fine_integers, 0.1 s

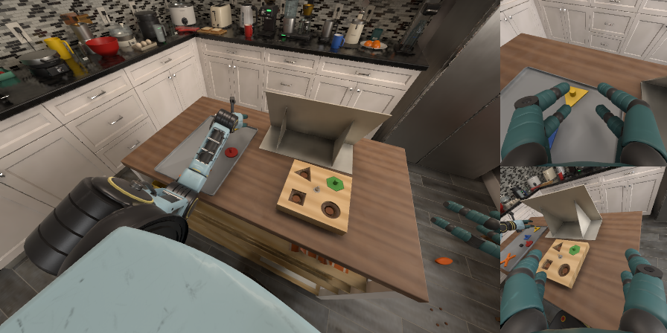R 464 -239 1113, 64 60 -47, 53 -80 -29, 112, tips 19 -66 131, 19 66 131, -19 66 131, -19 -66 131. L 627 482 953, 72 40 -57, 49 -87 1, 37, tips 19 27 131, 19 -27 131, -19 -27 131, -19 27 131. Base. Head 35 51. Camera 115 43 1432, 51 36 -78, 57 -82 0
46370,-23865,111286,-22682,-4797,-11876,11170,1857,-6584,13116,1857,6570,13121,-1857,6570,13121,-1857,-6569,13122,62678,48161,95302,-25071,-6617,-13208,3718,1857,2663,13103,1857,-2676,13108,-1857,-2670,13106,-1857,2658,13131,0,0,0,6118,8901

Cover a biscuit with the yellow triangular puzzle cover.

46371,-23858,111275,-22671,-4807,-11878,11170,1857,-6583,13116,1857,6567,13123,-1857,6567,13123,-1857,-6567,13123,65839,52715,94228,-24173,-7978,-12855,3694,1857,2653,13102,1857,-2654,13107,-1857,-2681,13101,-1857,2643,13130,0,1,-1,6114,8902
